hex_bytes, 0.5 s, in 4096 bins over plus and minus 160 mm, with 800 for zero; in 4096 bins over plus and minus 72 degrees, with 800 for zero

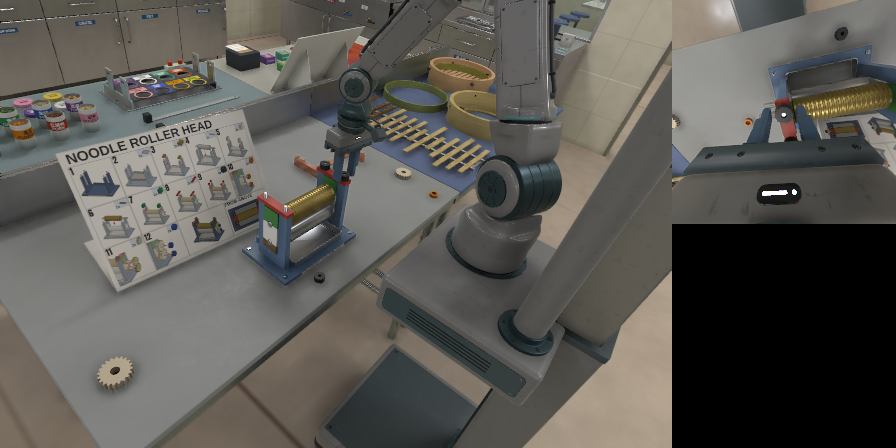R 84 524 841, 0 100 0, -74 0 -67, 36. Base. Camera 717, 8 63 77, 99 -12 0

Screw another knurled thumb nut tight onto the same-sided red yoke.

8027FF7FF7FF7FD189ACE800800800
